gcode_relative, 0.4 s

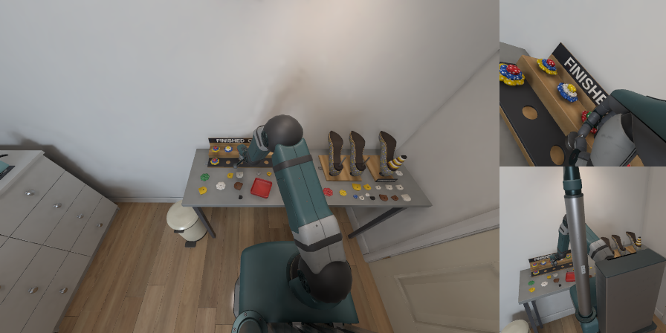R 665 232 51, 25 9 -96, 91 32 26, 0, tips 17 37 106, 19 52 108, 7 45 64. Base. Camera 15 174 802, 61 1 -79, 1 -100 0

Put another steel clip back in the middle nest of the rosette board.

G91 G1 X-0.5 Y-2.0 Z-7.8 A-0.1 B-0.1 C-0.2 S0.0
M100 (middle) 0.0 0.0 1.1
